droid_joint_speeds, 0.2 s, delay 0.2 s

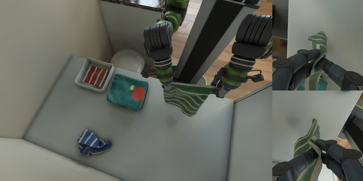R joints -3 -5 129 27 -89 166, 430 -122 253, -10 20 -97, -86 -50 -2, 0, tips 0 -3 145, 12 3 147, -12 3 147. L joints -37 -1 136 -30 -100 -148, 405 55 308, 5 1 -100, 98 18 5, 0, tips 0 4 145, 12 -4 146, -12 -4 148. Torso joints 767. Base. Camera 709 -109 831, -32 -20 -93, -43 90 -5

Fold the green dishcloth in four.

[-0.24, -0.12, 0.22, -0.37, -0.02, 0.02, 1.00, 0.000, 0.000, 0.000, 0.000, 0.000, 0.000, 0.000, 0.000, 0.000, -0.01, -0.20, 0.06, 0.02, 0.07, 0.08, 1.00, 0.000, 0.000, 0.000, 0.000, 0.000, 0.000, 0.000, 0.000, 0.000, 0.000, 0.000, 0.000, 0.00]
